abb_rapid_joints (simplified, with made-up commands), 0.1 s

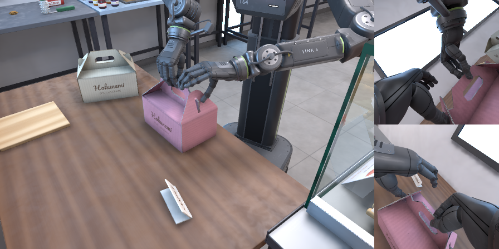R joints 100 19 -112 82 66 -52 80, 634 -20 155, 0 14 -99, 100 -1 0, 0, tips 12 34 104, 15 46 105, 3 44 105, -11 40 102, -23 42 92. L joints 67 38 -80 85 35 -7 38, 666 51 168, 50 -45 -74, -55 50 -67, 68, tips 7 2 104, 17 -79 105, 3 -79 105, -10 -79 103, -23 -80 90. Torso joints 709. Base. Camera 1209 402 539, -66 -45 -60, -56 83 -1
T_ROB_R: MoveAbsJ [99.6,18.8,-112.0,81.8,66.1,-52.1,80.1], v10, fine, tool0;
T_ROB_R: g_MoveTo 0.0;
T_ROB_R: Set_thumb [11.7,34.0,104.2];
T_ROB_R: Set_index [14.7,46.2,105.4];
T_ROB_R: Set_middle [3.4,44.2,104.6];
T_ROB_R: Set_ring [-10.9,39.7,101.8];
T_ROB_R: Set_little [-23.3,42.4,91.6];
T_ROB_L: MoveAbsJ [67.2,37.8,-79.7,84.9,34.7,-7.0,38.3], v10, fine, tool0;
T_ROB_L: g_MoveTo 67.9;
T_ROB_L: Set_thumb [7.2,1.7,104.1];
T_ROB_L: Set_index [17.2,-78.7,105.1];
T_ROB_L: Set_middle [3.2,-78.8,104.9];
T_ROB_L: Set_ring [-10.3,-78.9,102.6];
T_ROB_L: Set_little [-22.9,-80.0,89.8];
Set_torso [709.5];
Set_base [0.0,0.0,0.0];

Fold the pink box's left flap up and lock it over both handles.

T_ROB_R: MoveAbsJ [99.4,18.7,-112.0,81.6,66.1,-51.9,80.0], v20, fine, tool0;
T_ROB_R: Set_thumb [12.2,54.0,95.2];
T_ROB_R: Set_index [16.7,29.0,97.9];
T_ROB_R: Set_middle [3.5,42.0,103.6];
T_ROB_R: Set_ring [-10.0,38.7,101.8];
T_ROB_R: Set_little [-23.4,42.3,91.6];
T_ROB_L: MoveAbsJ [64.9,36.5,-77.4,84.8,33.2,-7.9,38.0], v100, fine, tool0;
T_ROB_L: g_MoveTo 65.3;
T_ROB_L: Set_thumb [15.2,-1.3,105.1];
T_ROB_L: Set_index [17.3,-78.7,104.7];
T_ROB_L: Set_middle [3.3,-78.2,105.0];
T_ROB_L: Set_ring [-10.4,-78.6,102.4];
T_ROB_L: Set_little [-22.9,-80.1,90.0];
